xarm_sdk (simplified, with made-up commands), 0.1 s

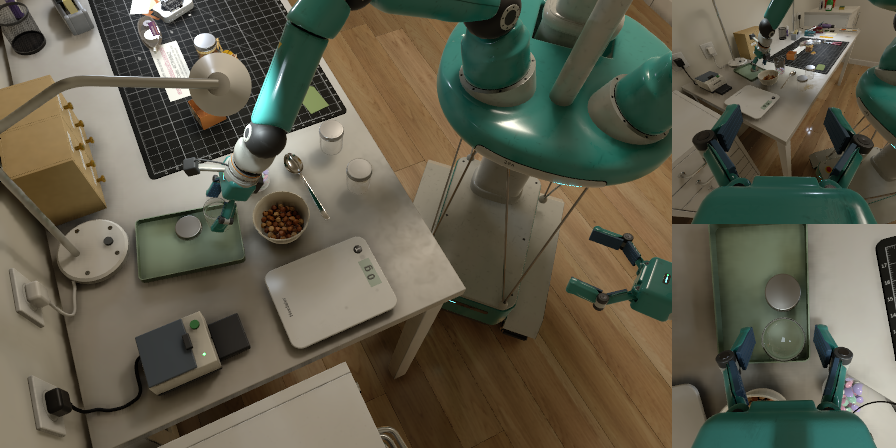R 533 -594 804, 29 -44 -85, -83 -55 0, 72. L 513 44 1017, -21 -96 -18, -97 23 -10, 96. Camera 961 -189 1720, -46 -16 -87, -35 94 1
right.set_servo_cartesian([533.2, -594.2, 804.4, -179.9, -31.9, -56.5])
right.set_gripper_position(638)
left.set_servo_cartesian([513.2, 44.0, 1016.9, -151.9, -78.4, -131.2])
left.set_gripper_position(850)

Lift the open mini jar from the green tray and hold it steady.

right.set_servo_cartesian([535.3, -598.0, 786.9, -179.9, -31.9, -57.5])
left.set_servo_cartesian([512.7, 44.0, 1017.1, -151.7, -78.3, -131.5])
